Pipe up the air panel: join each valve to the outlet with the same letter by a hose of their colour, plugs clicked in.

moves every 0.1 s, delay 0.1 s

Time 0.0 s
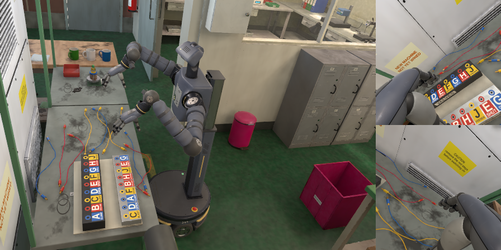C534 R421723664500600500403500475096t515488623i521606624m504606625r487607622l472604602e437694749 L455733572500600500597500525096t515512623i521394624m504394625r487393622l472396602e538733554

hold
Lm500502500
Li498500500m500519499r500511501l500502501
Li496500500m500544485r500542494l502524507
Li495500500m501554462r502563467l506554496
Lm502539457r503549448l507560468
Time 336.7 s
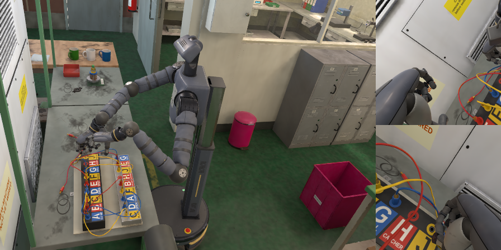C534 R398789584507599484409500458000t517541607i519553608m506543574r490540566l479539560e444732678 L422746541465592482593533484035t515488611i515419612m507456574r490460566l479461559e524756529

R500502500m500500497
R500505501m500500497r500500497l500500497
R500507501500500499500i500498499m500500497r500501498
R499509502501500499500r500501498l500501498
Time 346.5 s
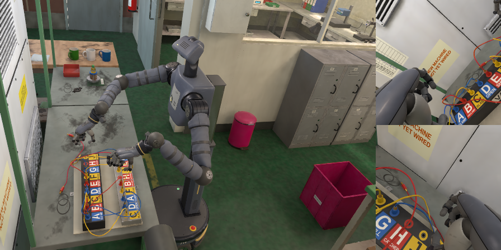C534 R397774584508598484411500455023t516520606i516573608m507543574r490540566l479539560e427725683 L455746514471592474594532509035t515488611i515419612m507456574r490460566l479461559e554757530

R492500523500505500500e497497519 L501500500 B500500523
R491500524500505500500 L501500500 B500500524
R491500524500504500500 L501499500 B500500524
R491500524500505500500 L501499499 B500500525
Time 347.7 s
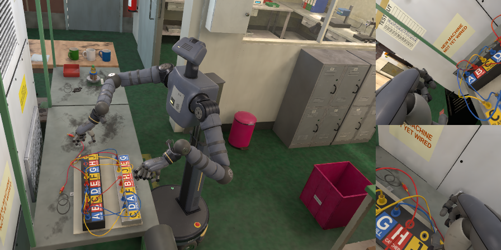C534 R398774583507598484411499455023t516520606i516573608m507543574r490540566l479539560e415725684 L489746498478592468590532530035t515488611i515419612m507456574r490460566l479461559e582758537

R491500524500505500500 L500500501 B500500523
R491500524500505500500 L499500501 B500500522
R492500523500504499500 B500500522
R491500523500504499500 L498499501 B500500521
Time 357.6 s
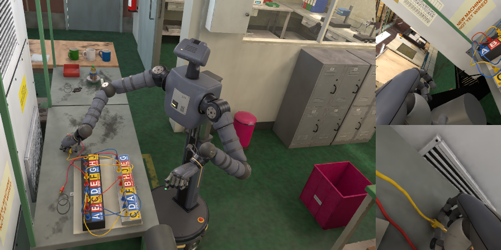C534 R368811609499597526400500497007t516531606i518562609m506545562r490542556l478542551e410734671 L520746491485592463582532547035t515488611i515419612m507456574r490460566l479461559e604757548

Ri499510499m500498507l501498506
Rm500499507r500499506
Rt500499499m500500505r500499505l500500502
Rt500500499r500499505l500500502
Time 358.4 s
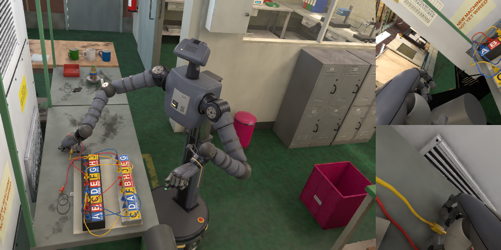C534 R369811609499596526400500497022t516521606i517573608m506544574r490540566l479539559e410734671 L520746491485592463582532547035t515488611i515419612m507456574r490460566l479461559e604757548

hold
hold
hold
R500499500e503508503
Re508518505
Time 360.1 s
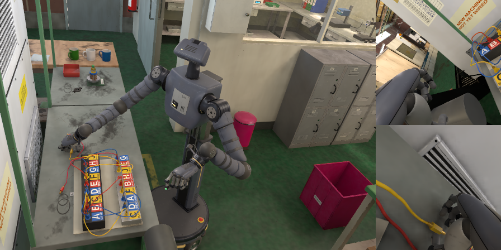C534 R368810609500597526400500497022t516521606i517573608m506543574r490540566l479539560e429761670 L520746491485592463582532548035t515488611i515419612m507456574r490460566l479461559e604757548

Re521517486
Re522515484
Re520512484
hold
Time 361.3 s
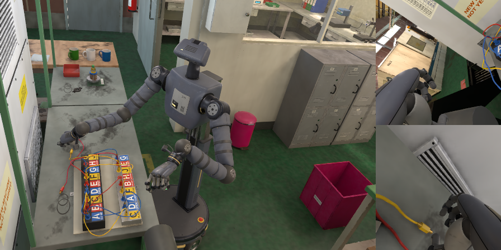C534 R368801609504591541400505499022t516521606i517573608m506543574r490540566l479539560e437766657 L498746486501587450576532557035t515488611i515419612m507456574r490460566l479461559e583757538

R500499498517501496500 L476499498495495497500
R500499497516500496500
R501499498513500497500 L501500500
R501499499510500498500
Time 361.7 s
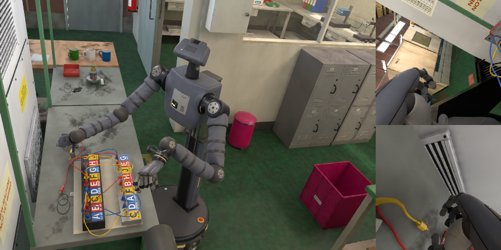C534 R368801608508577563400509501022t516521606i517573608m506543574r490540566l479539560e434758646 L489745484509583445573532560035t515488611i515419612m507456574r490460566l479461559e569757536

R500499500
R499500500501500499500
hold
hold
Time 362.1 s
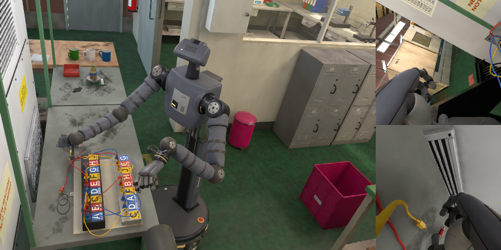C534 R368800608510573568401511502022t516521606i517573608m506543574r490540566l479539560e434755641 L489745484508583445573532560035t515488611i515419612m507456574r490460566l479461559e569757536

R501500500
hold
L500500499
hold
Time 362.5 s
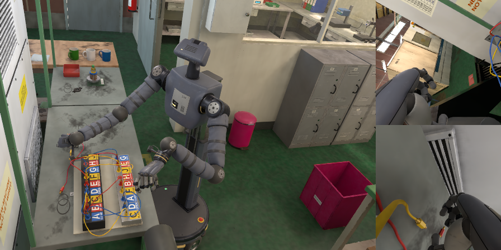C534 R369800608510573568401511502022t516521606i517573608m506543574r490540566l479539560e434755641 L490745484508583445573532560035t515488611i515419612m507456574r490460566l479461559e569757536

hold
hold
R502510500t501505500i500495500
R504521501
R505522501i500495500
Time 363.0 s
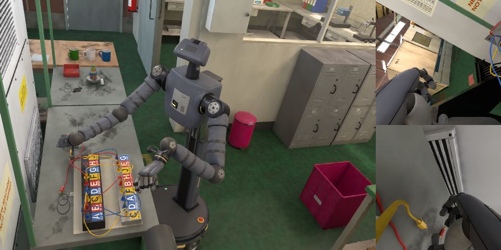C534 R369802608510573568401511502021t517522606i517572608m506543574r490540566l479539560e434756641 L490745484508583445573532560035t515488611i515419612m507456574r490460566l479461559e569757536

R504517500t500502500i501495500
R502513500i501495500
R501509501t500502500i501495500
R500505500t500503500i500495500
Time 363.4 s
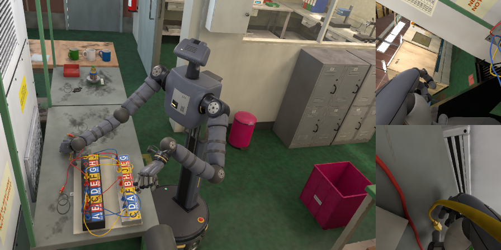C534 R370810609510573568401511502013t517526606i518565608m506543574r490540566l479539560e436757640 L490745484508583445573532560035t515488611i515419612m507456574r490460566l479461559e569757536

R501505500500500500500t500504500i500495500 L500500500
Ri501495500
R502505500501500500500t501503500i501495500
R503504500501500505500t501503500i501495500
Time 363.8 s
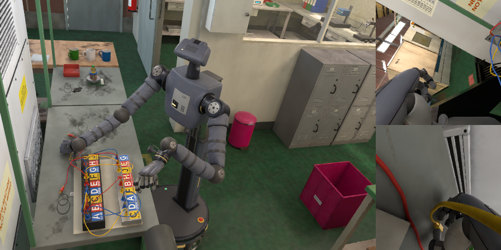C534 R370810609508573568400509502007t517530606i518562608m506543574r490540566l479539560e436757640 L490745484508583445573532560035t515488611i515419612m507456574r490460566l479461559e569757536

R505504500501499511500t500503500i500495500
R506504501501500515500t500499500i500499500
R506502502501500515500t501507496i502492495m500500499r500500498l500501499
R504499502501500509500t503516491i504484489m500500497r500500497l500500498
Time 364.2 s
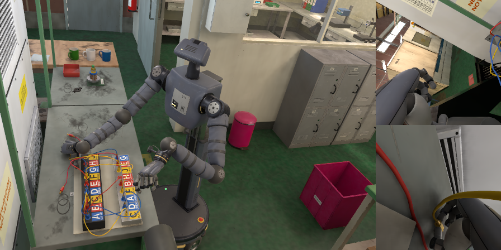C534 R371811609497573568400494502003t517533606i518559608m506543574r490540566l479539560e439761643 L490745484508583445573532560035t515488611i515419612m507456574r490460566l479461559e569757536

R502496502t504521487i505478484m500500497r500500497l501500497
Rt503519489i505480486m500500497r500500497l501500497
R500498500t501517490i504482489m500500497r500500497
Rt500513493i503487493m500500497r500500497l500500498
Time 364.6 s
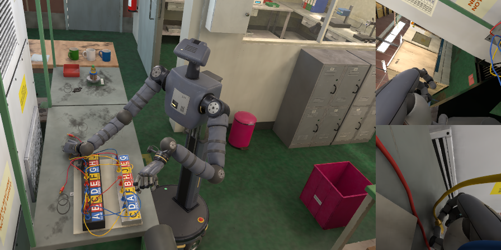C534 R371810609491573568401486502001t519534606i518558607m506543570r490540563l479539556e440763645 L490745484508583445573532560035t515488611i515419612m507456574r490460566l479461559e569757536

Rt499510495i502489494m500500497r500500497l500500498
R500500500500500499500t499508496i502491496
R500501500500500492500t500503499i501497499m500500501r500500501l500500501
R499502500499500485500t501499500i500501500m500500502
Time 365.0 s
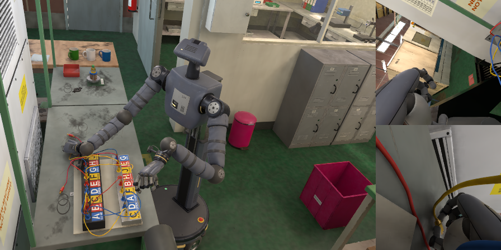C534 R371810609492572568401486502001t519534606i518558608m506543567r490540559l479539554e440763645 L490745484508583445573532560035t515488611i515419612m507456574r490460566l479461559e569757536

R499501500498500484500t501497500i499502499
R500500500499500487500t500496500i499503499
R500500500500500492500t500496500i499504499
R500501500t499497500i499505500m500500502r500500502l500500502
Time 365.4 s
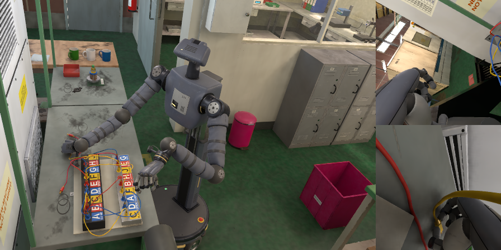C534 R372810609507573568400508502005t520531606i518560608m506543569r491540561l479539555e437759642 L490745484508583445573532560035t515488611i515419612m507456574r490460566l479461559e569757536

Rm500499503
Rt499499500m500500504r500500502
Rt499500500i500501500m500501503r500500502l500500502
Rt499500500m500501502
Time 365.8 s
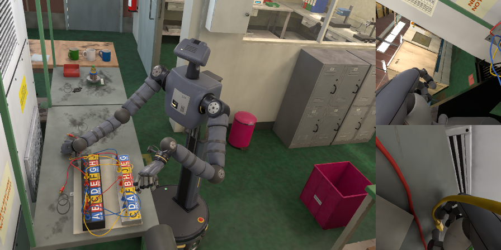C534 R372810609509572568401511502010t518528606i518565608m506543572r491540563l478539557e437758641 L490745484508583445573532560035t515488611i515419612m507456574r490460566l479461559e569757536

Rt499504500i500496500m500500502r500501502l500500502
R500502501t499505500m500500501
R500504501i501495500
Rt500503500i500495500
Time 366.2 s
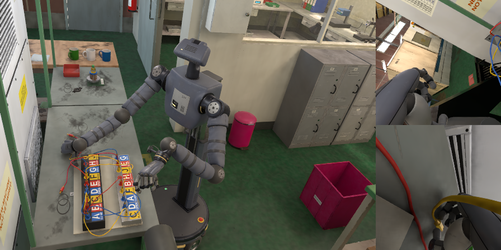C534 R372810609509573568401510502005t517532607i518562607m506543574r491540566l478539559e437758641 L490745484508583445573532560035t515488611i515419612m507456574r490460566l479461559e569757536

R502504500500500501500
R503504500500500506500t500502500i500498501
R504504501501500512500t501506496i501492496m500500499r499500499l501500499
R506504501501500515500t502515491i503484490m500500497r499500497l501500497
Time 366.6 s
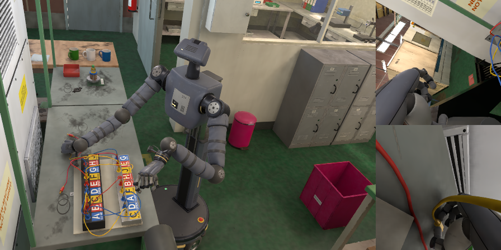C534 R372810609505573568400505502003t517534607i518561608m506543574r491541566l478539560e438759642 L490745484508583445573532560035t515488611i515419612m507456574r490460566l479461559e569757536

R506502501501500514500t504521486i505478484m500500497
R504499501501500509500i504479485m500500497r500500497l501500497
R502496501t504522486i503478485m500500497r500500497
Rt504521486i504479486m500500497l501501498
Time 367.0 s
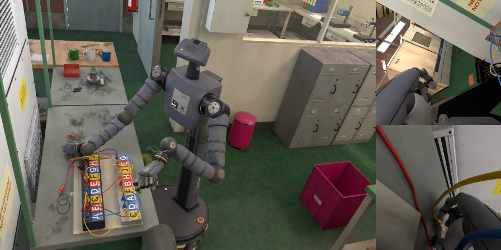C534 R373810610491573568401486502001t517535606i519559607m506543570r490540562l479539556e441764646 L490745484508583445573532560035t515488611i515419612m507456574r490460566l479461559e569757536

R500498500t502517489i503482489m500500497r500500497l500500498
Rt501513492i503486492m500500497l500500498
Rt500510494i502488494m500500497r500501497l500500498
Rm500500497r500501497l500501498
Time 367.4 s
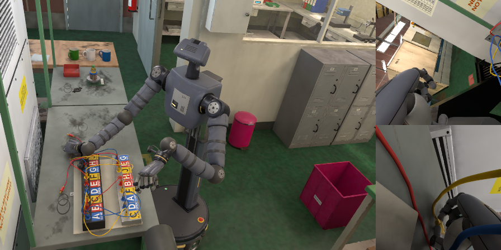C534 R373810610491572568401486502001t519535607i518559608m506543567r490540559l479540554e441764646 L490745484508583445573532560035t515488611i515419612m507456574r490460566l479461559e569757536

R500493500498499500500i502489494l500501498
R500480500495496500500m500501498r500501499
R499467501492493500500
R499460501489490500500m500501499r500502499l500501499
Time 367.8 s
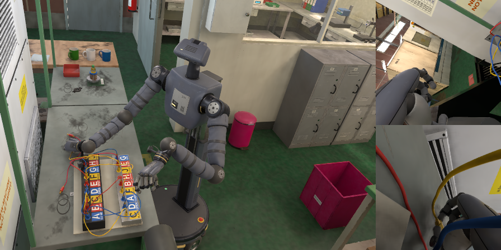C534 R373806609489575565401486500001t518535607i518558608m506544563r490541557l478541551e440765649 L490746484508583445573532560035t515488611i515419612m507456574r490460566l479461559e569757536

R498459500489487500500
R498461499489485500500t501514492i503487492l500501500
R499464498489485500500t501516490i503485490
R499466497489486500500t502518488i504483488e492498522
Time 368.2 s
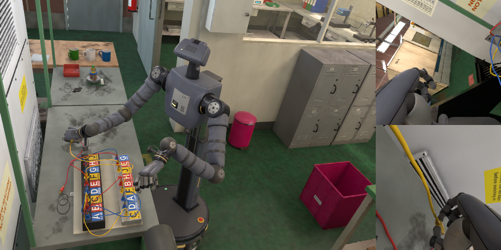C534 R372789608479585549402485483002t518535607i518558608m506545563r490543556l478542551e437767661 L490745484508583445573532560035t515488611i515419612m507456574r490460566l479461559e569757536

R499467497489486499500i504483489
R499469496488485499500t501514492i502487492m500501499r499501499l500500499
R500473494488486498500t500511494i502489494
R501478492488487496500
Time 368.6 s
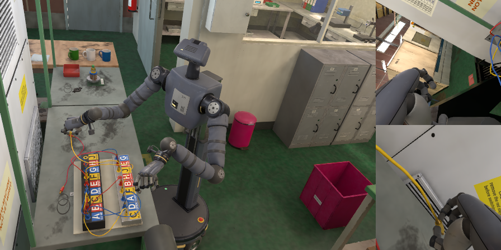C534 R371773606472592525409482463002t519535607i519558608m506545562r490544555l478542550e434766671 L490745484508583445573532560035t515488611i515419612m507456574r490460566l479461559e569757536

R502484489488487494500m500500501l501500501
R503490487488487492500
R504494486488489491500
R506496485488490491500
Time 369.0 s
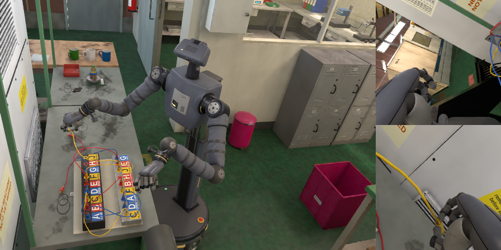C534 R373767601478597506415484450002t518535607i518558608m506546562r489544555l478542551e433766672 L490745484508583445573532560035t515488611i515419612m507456574r490460566l479461559e569757536

R508498483488491490500
R510500483488492489500
R511501483488492489500
R512502483487493489500
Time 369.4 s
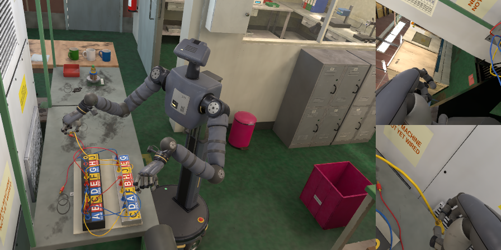C534 R377766593494599487420487441002t518535607i518558608m506546563r489544555l478542551e434766670 L490745484508583445573532560035t515488611i515419612m507456574r490460566l479461559e569757536

R513504485487493489500
R514506487488493489500
R515507489488493489500
R515508491488492489500
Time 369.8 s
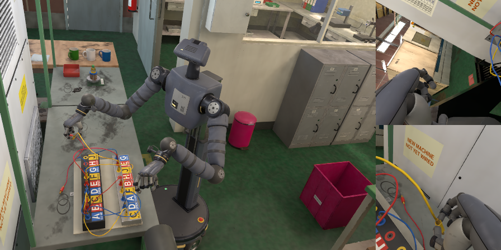C534 R385768585516593468426490434002t518535607i518558608m506546563r489544555l478542551e438770668 L490745484508583445573532560035t515488611i515419612m507456574r490460566l479461559e569757536

R515511494489492489500
R515516497490491489500
R515521498490491488500
R515527499492491487500
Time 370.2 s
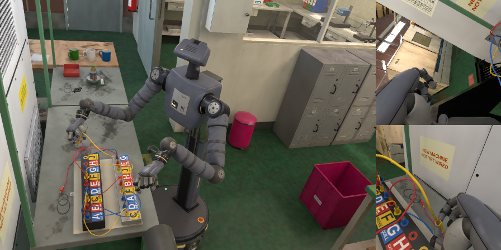C534 R391772583534584459432491427002t518535607i518558608m506546563r489544555l478542551e442772669 L490745484508583445573532560035t515488611i515419612m507456574r490460566l479461559e569757536

R514529500494492487500
R510526501496493490500
R506518501498496494500
R503508501500498497500
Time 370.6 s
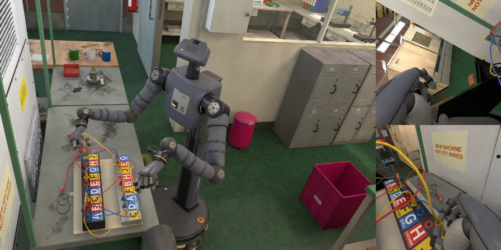C534 R398785583555571457441497419002t518535607i518558608m506546563r489544555l478542551e446774669 L490745484508583445573532560035t515488611i515419612m507456574r490460566l479461559e569757536

hold
R500499500500500500500
hold
hold
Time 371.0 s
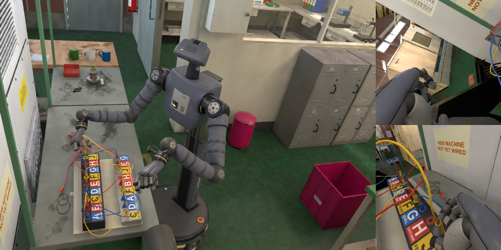C534 R399786583557571458442498419002t518535607i518558608m506546563r489544555l478542551e446774669 L490745484508583445573532560035t515488611i515419612m507456574r490460566l479461559e569757536

hold
hold
hold
hold
R503505499499500501500
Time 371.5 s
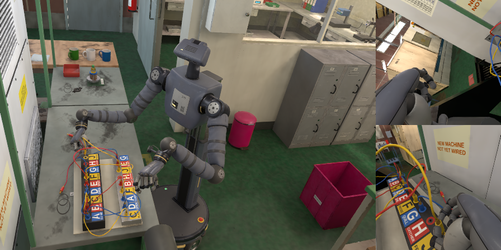C534 R399786583557571458442498419002t518535607i518558608m506546563r489544555l478542551e446774669 L490745484508583445573532560035t515488611i515419612m507456574r490460566l479461559e569757536

R505509498498500502500
R504510498
R501508499
R500506500
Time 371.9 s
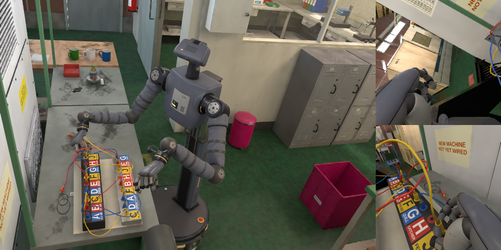C534 R400789582556571456442495419002t518535607i518558608m506546563r489544555l478542551e448776669 L490745484508583445573532560035t515488611i515419612m507456574r490460566l479461559e569757536

R499505501
R498504502
R497504503t502512493i503488492r500499500
R497506502t502515492i503486491
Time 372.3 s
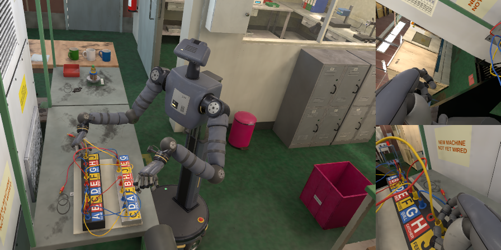C534 R400791582556571456442495419002t518535607i518558608m506546563r489544555l478542551e448776670 L490745484508583445573532560035t515488611i515419612m507456574r490460566l479461559e569757536

R498508501501500499500t501517490i501484489
Rt501519488i500482488
R499504500t502522486i503480486
Rt503524484i504478485
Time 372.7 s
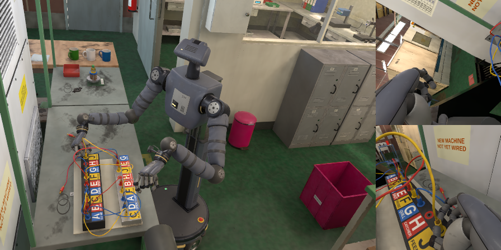C534 R399792583556570457442496419002t519534607i520558607m506546563r490543556l478542551e448776670 L490745484508583445573532560035t515488611i515419612m507456574r490460566l479461559e569757536

Ri505479485
Rt502524483
hold
hold
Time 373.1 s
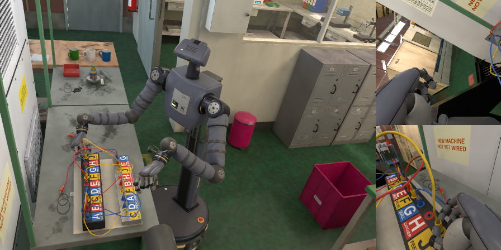C534 R399792582556571456442496419002t520535607i518558607m506546563r490543556l478542551e448776669 L490745484508583445573532560035t515488611i515419612m507456574r490460566l479461559e569757536

hold
hold
R500502502t501519488i504483489
R500500501500500500500t500507497i501494497
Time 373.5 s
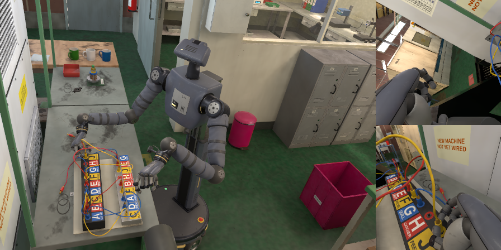C534 R399792582556571456442496419002t520535607i518558607m506546563r490543556l478542551e448776669 L490745484508583445573532560035t515488611i515419612m507456574r490460566l479461559e569757536

Rt500499500i500501500
R500500501501500501500t500498500i500502500
R500498501505500505500t500496500i499503500
R500496501508501510500i500503500
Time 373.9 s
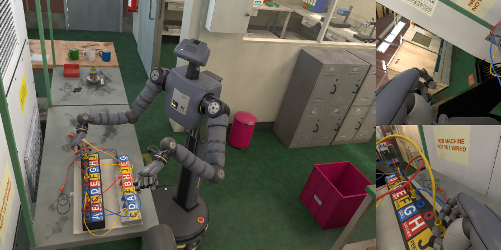C534 R399792583555571457442496419004t520533607i518559607m506546563r490543556l478542551e448776670 L490745484508583445573532560035t515488611i515419612m507456574r490460566l479461559e569757536

R500495500510501512500i500502500
R501495499511500512500t499500500m500499504r500499504l500499503
R500495499511500512500i500501500m500498507
R500496500511500512500t498500499m500498507r500498507l501498506
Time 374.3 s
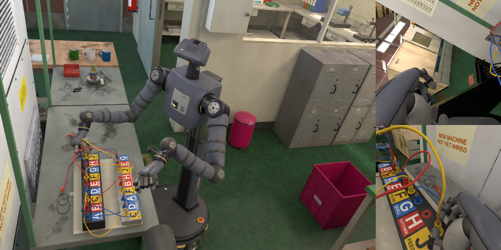C534 R398791583542585467442497419008t520531607i518562608m506545564r490542557l478541552e446775671 L490745484508583445573532560035t515488611i515419612m507456574r490460566l479461559e569757536

R500496500511500511500m500500506l501499503
R500496499510500511500m500500504r500501503l500500503
R500496500510500512500m500500503r500500502l500500502
R501497500510500511500r500500502
